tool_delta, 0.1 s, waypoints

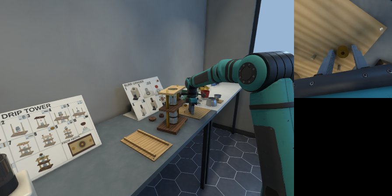R 315 419 961, 0 100 0, -1 0 -100, 42. Camera 443, -2 29 96, 100 6 0

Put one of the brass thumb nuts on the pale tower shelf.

R500500500500500500474
